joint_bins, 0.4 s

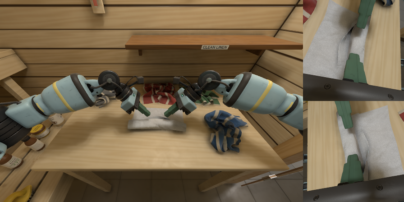R joints 115 40 -82 97 -66 64 -37, 526 -72 875, -10 65 -76, 99 -1 -13, 0. L joints 111 32 -76 94 -73 66 -32, 530 19 875, -10 -65 -75, -99 0 13, 0. Torso joints 316. Base. Head 0 42. Camera 226 0 1223, 74 0 -67, 0 -100 0

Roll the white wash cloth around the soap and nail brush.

123 128 126 128 124 124 125 1 121 129 125 131 123 122 126 1 128 128 128 128 128 128
